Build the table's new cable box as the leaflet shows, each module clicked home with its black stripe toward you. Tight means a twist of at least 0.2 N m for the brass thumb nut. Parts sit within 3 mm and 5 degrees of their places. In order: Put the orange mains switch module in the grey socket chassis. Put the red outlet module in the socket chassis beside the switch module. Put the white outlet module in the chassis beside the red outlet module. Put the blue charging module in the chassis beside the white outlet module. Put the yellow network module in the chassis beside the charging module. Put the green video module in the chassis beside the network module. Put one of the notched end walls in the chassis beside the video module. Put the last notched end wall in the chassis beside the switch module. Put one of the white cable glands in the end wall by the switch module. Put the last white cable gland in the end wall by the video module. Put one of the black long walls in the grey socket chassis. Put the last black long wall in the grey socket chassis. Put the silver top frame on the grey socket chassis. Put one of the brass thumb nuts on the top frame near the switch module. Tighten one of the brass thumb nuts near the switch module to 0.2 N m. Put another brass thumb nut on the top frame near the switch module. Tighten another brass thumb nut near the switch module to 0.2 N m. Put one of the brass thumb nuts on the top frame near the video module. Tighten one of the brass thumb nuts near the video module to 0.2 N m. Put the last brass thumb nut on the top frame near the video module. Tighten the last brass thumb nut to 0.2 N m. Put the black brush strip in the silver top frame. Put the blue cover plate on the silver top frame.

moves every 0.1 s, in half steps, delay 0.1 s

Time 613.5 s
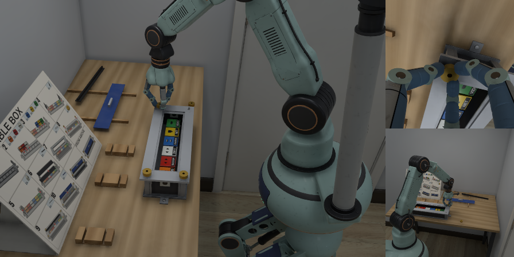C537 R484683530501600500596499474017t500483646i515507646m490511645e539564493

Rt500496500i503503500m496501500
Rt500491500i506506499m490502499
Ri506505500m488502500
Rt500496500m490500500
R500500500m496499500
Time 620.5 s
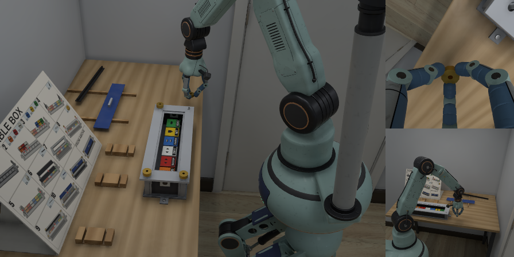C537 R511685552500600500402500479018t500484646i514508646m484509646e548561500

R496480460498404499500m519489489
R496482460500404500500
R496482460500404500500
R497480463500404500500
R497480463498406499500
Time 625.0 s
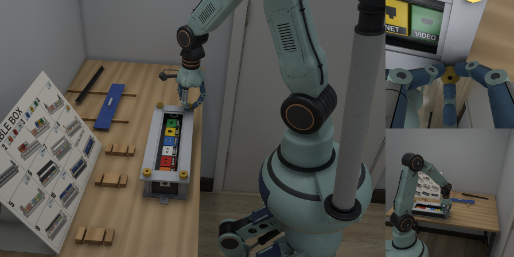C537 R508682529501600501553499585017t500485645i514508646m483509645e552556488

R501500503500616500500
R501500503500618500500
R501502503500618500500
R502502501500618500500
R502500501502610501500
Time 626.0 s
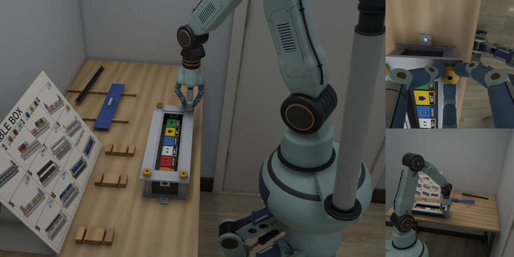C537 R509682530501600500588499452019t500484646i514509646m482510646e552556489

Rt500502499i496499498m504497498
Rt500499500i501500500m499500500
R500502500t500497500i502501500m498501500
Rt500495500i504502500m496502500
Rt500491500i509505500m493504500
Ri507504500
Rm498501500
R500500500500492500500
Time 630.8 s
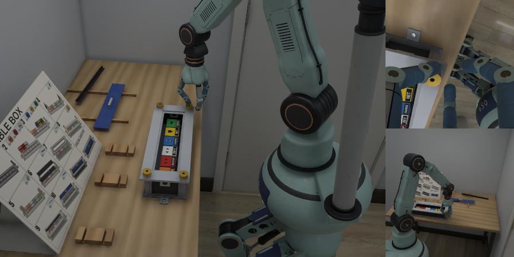C537 R514682534507600499599493486033t500479644i523513646m477514647e552556490

R471500491500384500500t500494502
R479500483500382500500t500493502
R491500479500384500500
R501500479500384500500
R511500487500384500500
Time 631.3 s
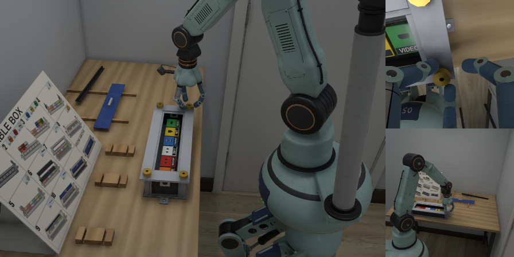C537 R508682532505600506557492581037t500474646i523513646m477514647e551557488

R517498496498384499500
R514500508498382499500
R509500516500382500500
R498500523500382500500
R489500524500384500500
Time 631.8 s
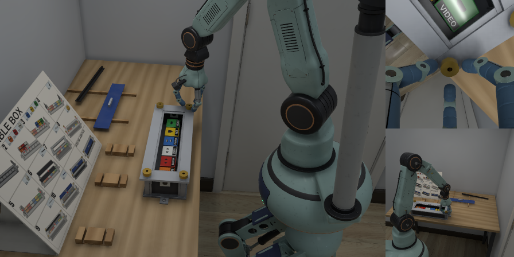C537 R510681532497600506444493583037t500473646i523513646m477514647e554555487

R476500519500382500500
R467500507500382500500
R471500487500384500500
R480500473500398500500
R497500484500478500500
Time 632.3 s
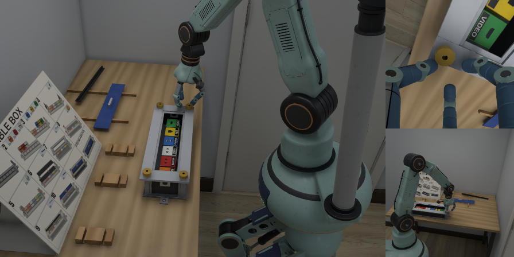C537 R504681533494600499401494490038t500473646i523513646m477514647e551557490

R510500502500566500500t500501500
R516502504500610500500
R517502500500620500500t500502500
R513500499500620500500t500503500
R510500497500622500500t500504499
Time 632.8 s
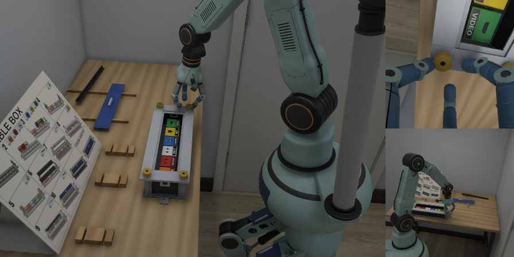C537 R507682533495600504416494554039t500470647i523513646m477514647e553556488

R507500498500622500500t500505499
R504500500500622500500t500506498
R504500501502620501500
R503500503502620501500t500507498
R505500504502620501500t500508498
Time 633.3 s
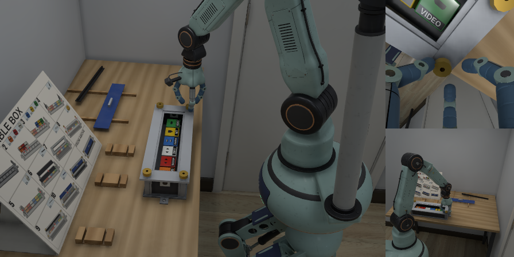C537 R510682533502600506510493599040t500470648i523513646m477514647e552556488

R505500504502620501500
R507500503502620501500t500509497
R512500502502620501500t500510497
R515500501500622500500
R518500498500620500500t500510497
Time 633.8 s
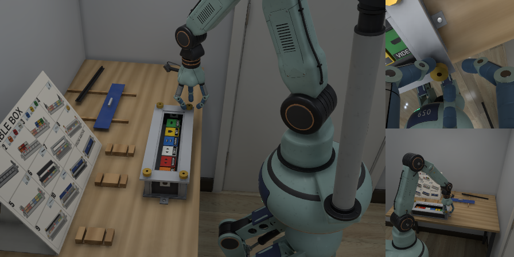C537 R511682532507600502593493536039t500471647i523513646m477514647e551556489

R520500493501620498500
R520500486501610498500
R515500489500572500500
hold
hold
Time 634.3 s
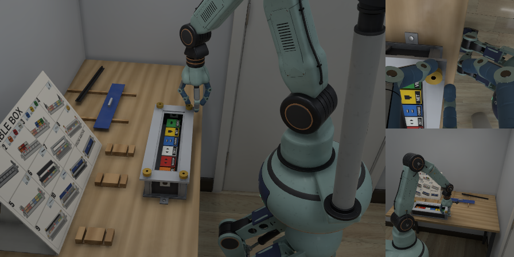C537 R515682531506600497588493453037t500474647i523513646m477514647e553556489

R503500497501502498500
hold
hold
R497500514498452499500t500505498
R492500527498402499500
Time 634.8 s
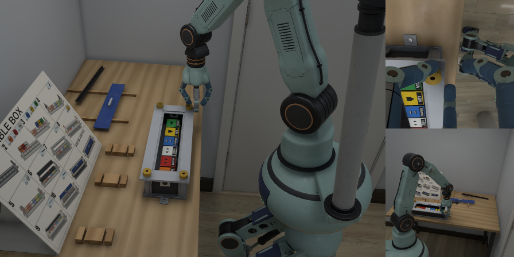C537 R515682531507600497588493452036t500475646i523513646m477514647e553556489

R479500522500384500500t500503499
R469500508500384500500t500497501
R471500491500384500500t500494502
R479500481500384500500
R491500479500384500500
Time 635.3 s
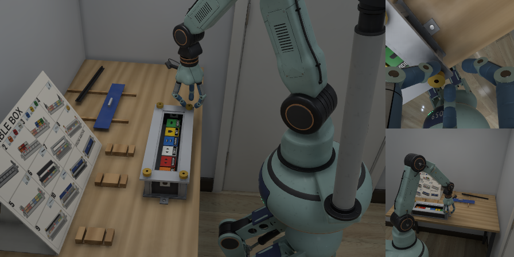C537 R509682534507600503587492549035t500476646i523513646m477514647e550557490

R501500479500382500500
R511500487499382502500t500499500
R517498496499382502500
R514500508500384500500
R509500516501384498500
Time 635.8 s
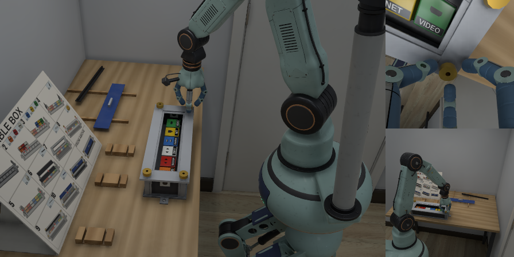C537 R510682530500600507495493600038t500473646i523513646m477514647e554555486

R498500523499384497500
R489500524498382499500
R476500519500382500500
R469500510500382500500
R470500489500382500500
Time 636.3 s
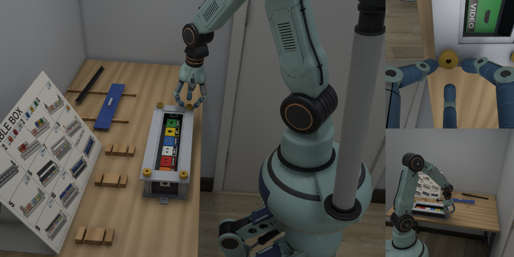C537 R508682535495600503410494542038t500473646i523513646m477514647e553556489

R478500473500398500500
R496500481500480500500
R510500502500568500500
R518502505500610500500t500502500
R517502500500618500500t500503500
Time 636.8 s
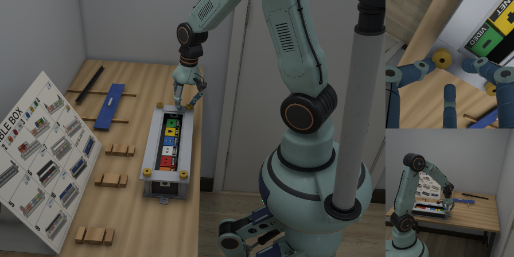C537 R505682533494600501401494514039t500471647i523513646m477514647e552556489

R513500499500620500500
R509500499500622500500t500504499
R507502498502622501500t500505499
R504502500502620501500t500506498
R504500501501622503500
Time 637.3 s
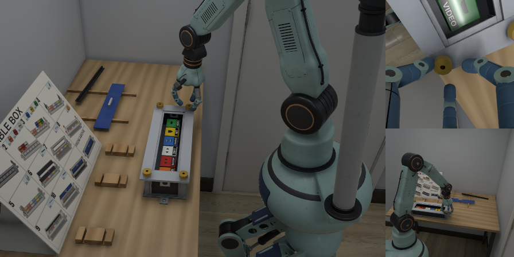C537 R509682533499600506456494590040t500470648i523513646m477514647e553556488

R503500503502622501500t500507498
R505500504502620501500
R505500504502620501500t500509497
R509500505502620501500
R512500502500620500500t500510497
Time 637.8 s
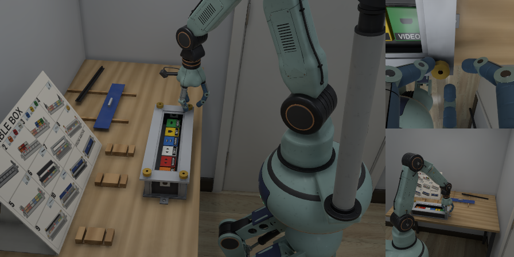C537 R510682532506600505569493572040t500470647i523513646m477514647e551556489

R515500499500620500500t500510497
R518500498500620500500t500510497
R520500493501620498500
R519500490501604498500
R511500506501524498500t500509497
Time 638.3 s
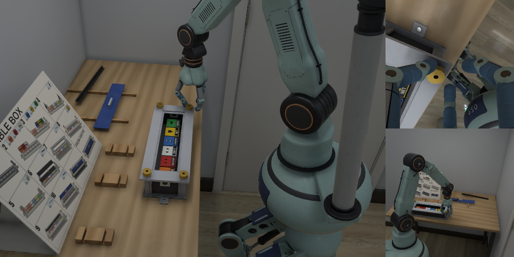C537 R513682532507600498598492482038t500472647i523513646m477514647e552556490

R498500523500438500500
R483500523500398500500t500505498
R472500511500390500500t500499500
R471500498500388500500t500494502
R476498491500388500500t500493502
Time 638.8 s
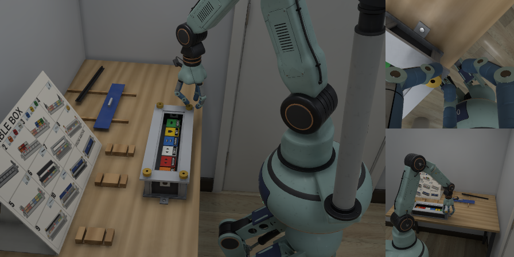C537 R511682535508600501596492525033t500481644i523513646m477514647e550557491

R482498485500388500500t500495502
R490500481500390500500
R499500480500390500500
R506500483500390500500
R510500491499388502500
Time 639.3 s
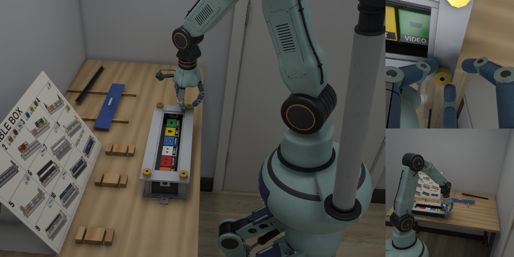C537 R507682531503600507526493596037t500473647i523513646m477514647e551556488

R512500496498388499500
R511500504498388499500
R507500511500390500500
R501500513500388500500
R494500515500388500500
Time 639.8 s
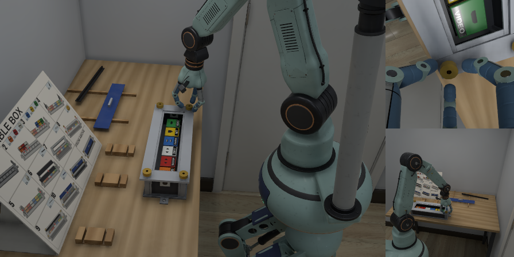C537 R509682531496600505430494571037t500473647i523513646m477514647e554555487

R487500512500388500500
R482500508500388500500
R477502500500388500500
R476502491500388500500
R477500481500388500500
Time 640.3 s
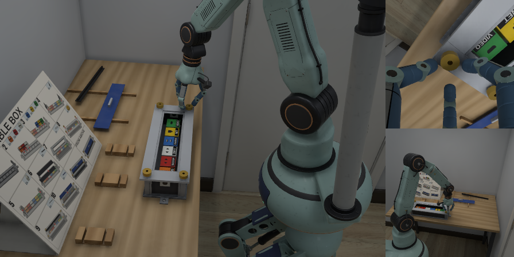C537 R505682533494600498403494475037t500473647i523513646m477514647e552557490

R484500475500388500500
R501500470500388500500
R515500471500404500500
R515498489500484500500
R508500507500570500500
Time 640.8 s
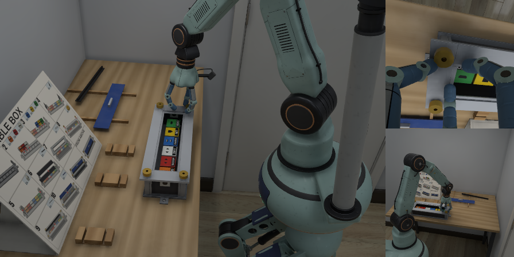C537 R504682526499600493471493405038t500472647i523513646m477514647e550557489

R506502513500610500500
R507500509500620500500t500503499
R505500504500622500500
R501500503500622500500t500505498
R498500506500622500500t500507498
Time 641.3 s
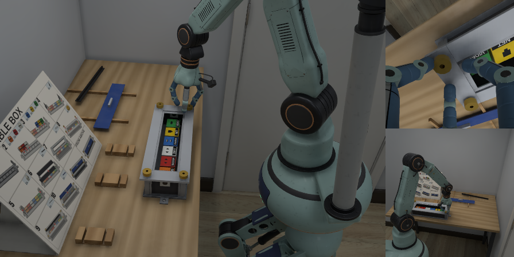C537 R505682529495600498408494462041t500468648i523513646m477514647e552556489

R498502510499622502500t500509497
R501500513499622502500t500510497
R503500514500622500500t500511497
R506500513502620501500t500511497
R507500511501622503500t500512497
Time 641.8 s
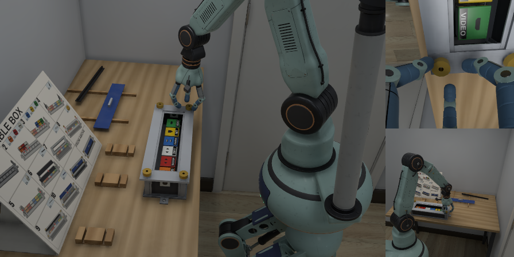C537 R507682532497600504431495573041t500468647i523513646m477514647e552556488

R508500507501622503500t500513496
R510500508502620501500t500513496
R509498505502620501500t500513496
R507498503502622501500t500513496
R504498501502624501500t500514496
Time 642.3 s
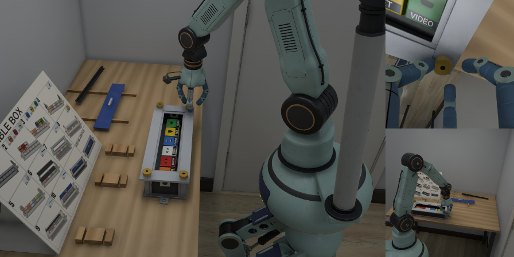C537 R511682532503600506522493597040t500470647i523513646m477514647e552556488

R502500501504624501500
R507500498502620501500t500515495
R507500498502614501500
R505500504502574501500t500516495
Rt500516494
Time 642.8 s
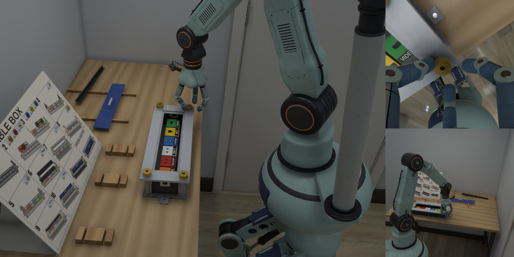C537 R512682529508600501598492520039t500470647i523513646m477514647e552556488

Rt500517494
hold
R504502506500502500500t500518494
R492504503500488506500
R480504501498474512500t500518493
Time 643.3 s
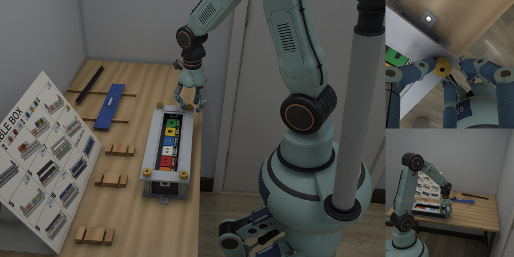C537 R511682529507600500598493517038t500473647i523513646m477514647e552556488

R486502503498466510500
R495500502499466504500t500508496
R501500503499478502500t500504498
Rt500501499
R502498501t500499500
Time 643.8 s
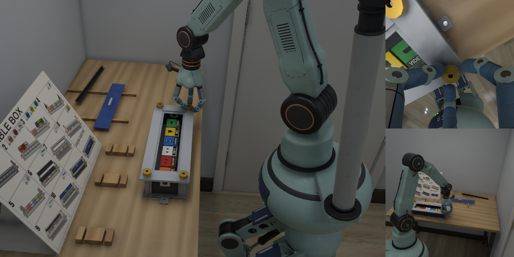C537 R509683529501600500591499541031t500483643i523513646m477514647e552556489

R502498501t500498501
Rt500497502i496498500m505497500
Rt500495503
Rt500495502i496498500m505497500
Ri496498500m505497500
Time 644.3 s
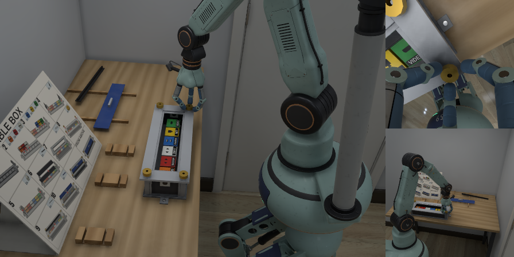C537 R509682529501600500591500541029t500478646i520512646m481511647e552556488

Ri496498500m505497499
Ri496497500m505497499
Ri496497500m501499499
Ri498499500
Rt500511496i487492493m514492492
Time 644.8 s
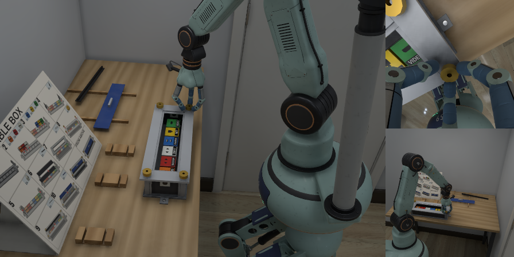C537 R509682529501600500591500541025t500476646i516509647m484509647e552556488

Rt500526487i470482477m532482477
Rt500536475i458476455m543475455
Rt500536472i457475449m544474448
Rt500535473i458475450m543474449
Ri458474452m543474450
Rt500534474
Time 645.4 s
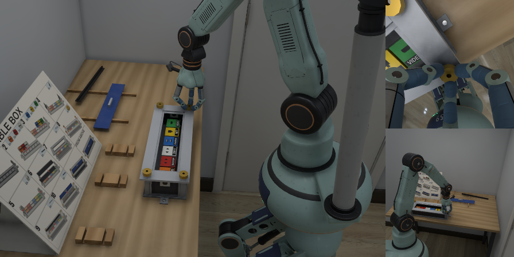C537 R509683530501600499591499541016t500483643i513509645m488509645e552556489

Rm542473450
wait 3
R498498499500506500500
R498498499500512500500
R498498499500514500500
R498498499500514500500
R497498501502516501500
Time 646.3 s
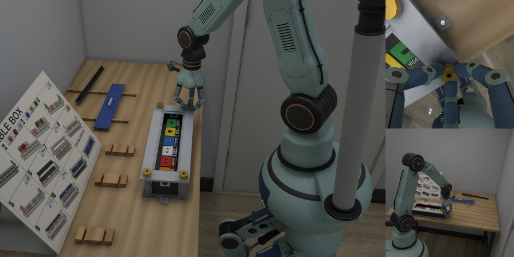C537 R509683529501600499594499535016t500483643i513508645m488509645e552556489

R497498501502516501500
R497498501499516502500
R497498501499516502500i456477451m539471451
R497498501500516500500
R497498503500514500500m537469453
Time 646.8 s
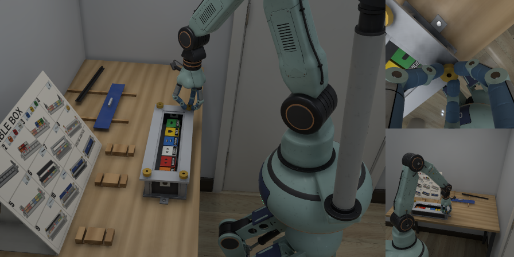C537 R509683529501600500598499520016t500483644i515506645m492511644e552556488

R497498503500514500500
R497498503500516500500m536468453
R497498503500516500500
R497498503500516500500i454479451m535467453
R497498503502516501500
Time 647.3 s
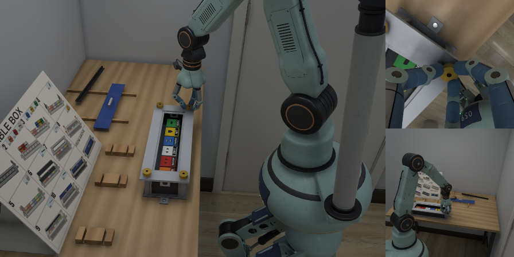C537 R509683529501600499600499507016t500483644i515505645m492511644e552556489

R497498503501516503500
R497498503499518502500
R497498503500518500500t501535474i454480451m535466453
R497498503500516500500
R497498503500516500500
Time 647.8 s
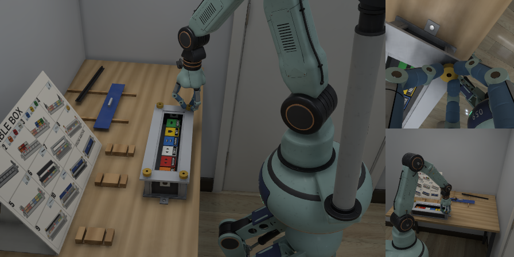C537 R509683529501600500600499494016t500483644i515506645m492511644e552556488

R497498503500518500500t501535473m534465452
R497498503500518500500
R497498503500516500500t501535473i454481451
R497498503500516500500t501535473
R497498503501518503500t501535473m534464452
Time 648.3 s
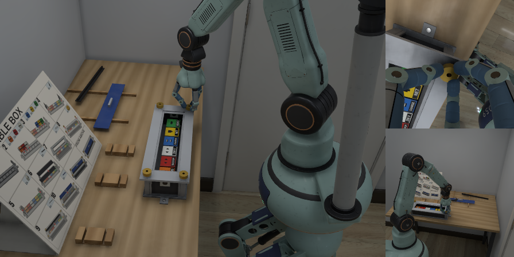C537 R509683529502600499598498481016t500482644i515506645m492511644e552556489

R497498503501516503500t501535473i453482451
R497496503500512500500t502535473m533464452
Rt502535473m533463452
Rt502535473
Rt502535473
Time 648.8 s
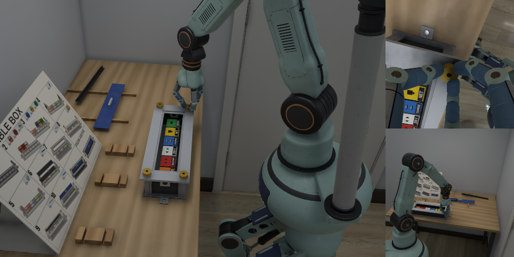C537 R509683529501600500596498472016t500482644i515506645m491511644e552556488

Rt501528482i460482464m532468461
Rt500510495i484494492m513489492
Rt500499500i500501500m499500500
Rt500497500i502502500m497501500
Rt500495500i503502499m496501499
R499500502t500492501i506505500m489502500
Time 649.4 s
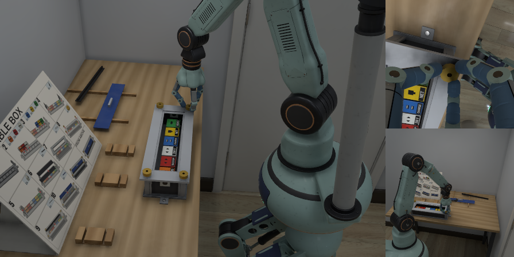C537 R509682529501600500596499472022t500479644i518507646m488514646e552556488

Rt500494502i506506501m488502501
Rt500498502i504505501m488500501
Rm495499501
Rt500500501m499499501
hold
R500494500
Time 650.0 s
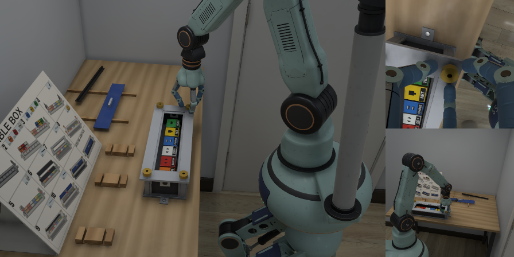C537 R509682529501600500596499471038t500473646i523513646m476514647e552556488

R500486500
R500482500
R500484500
R500490500
hold
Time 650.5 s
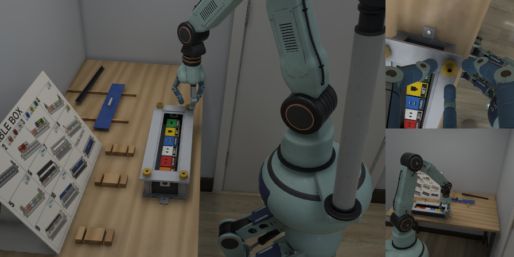C537 R509679529501600500596499471038t500473647i523513646m476514647e554555487

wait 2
Rt500497501i502502501m498501500
Rt500484504i514508504m487507503
Rt500468504i531518504m470517504
Rt500455500i540523500m460523500
Rt500465497i534520496m466520496
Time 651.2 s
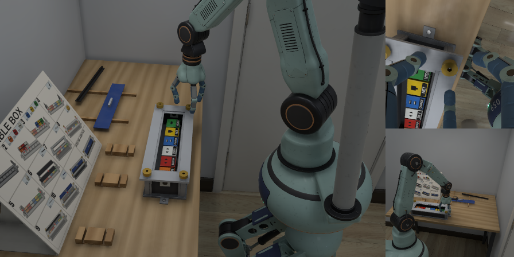C537 R509679529501600500596499471086t500449651i544525651m456525651e554555487

Rt500477495
hold
hold
hold
Rt500501500i499499500m501499500
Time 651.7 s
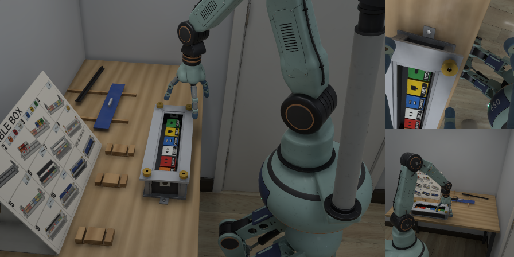C537 R509679529501600500596499471142t500418646i571541647m429541647e554555487

Rt500512501i492495501m508495501
Rt500531507i476486506m525486506
Rt500544506i470483505m530483505
Rt500543501i470483502m530483502
Rt500528497i470483497m529483497
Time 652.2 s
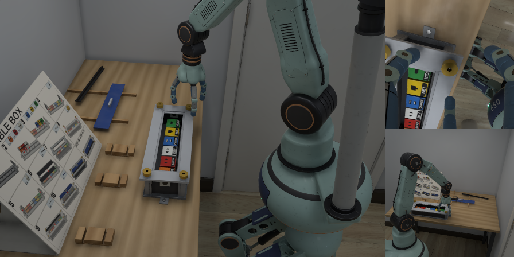C537 R509679529501600500596499471072t500463653i541524652m459524652e554555487

Rt500517495i475486495m524486495
Rt500509495
Ri492495497
hold
hold
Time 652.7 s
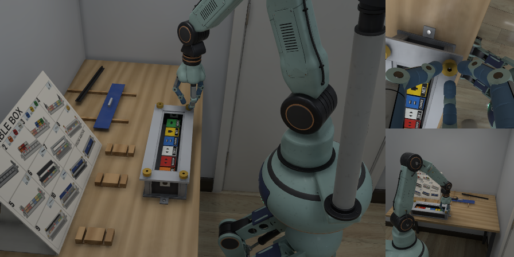C537 R509679529501600500596499471023t500481646i517510647m483510647e554555487

R500488500t500488496i512507488m489506488
R500476500t500489491i505503486m489506486
R500472500t500490487i506504489
R500474500t500498491i497498496m502499495
R500484500t500502495i495497498m506496498
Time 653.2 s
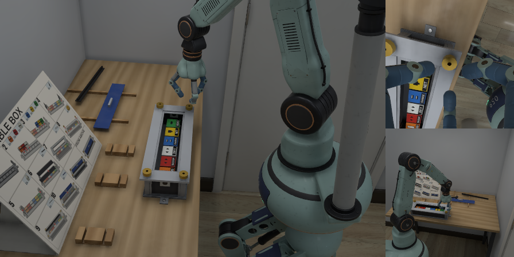C537 R509674529501600500596499471042t500470635i522513633m474515634e556554485

R500494500t500504498i495497499m505497499
Rt500506500m505497500
Rt500506500m505498500
Rt500506500i499499500m504498500
Rt500504500 B500499500
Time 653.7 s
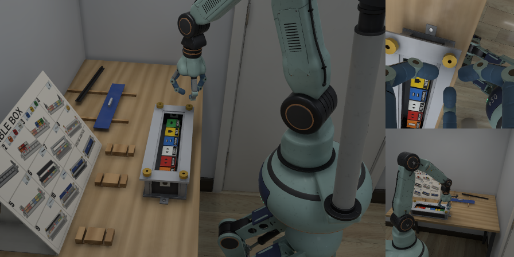C537 R509672529501600500596499471025t500478633i517510632m483510633e557553484

Rt500500499i498499499m502498499 B501497500
Rt500505496i491495494m509494494 B502493500
Rt500502499i497499499m503498498 B504488500
Rt500506497i493496496m507496495 B505483500
Rt500499502i505503503m495503503 B505479500
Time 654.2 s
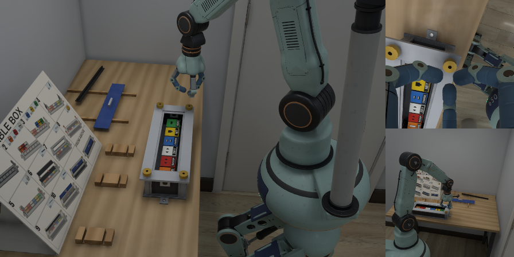C537 R508672534501600500596499471013t500483630i511507629m489506629e556553489

Ri505503503 B506476500
B508473500
Rt500499501 B509470500
B509467500
B509465500
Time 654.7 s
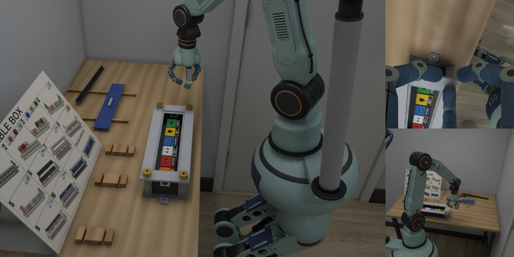C537 R504672548501600500596499471021t500481632i516509632m484509632e553553501

B510463500
B510463500
B510463500
B510462500
B510463500
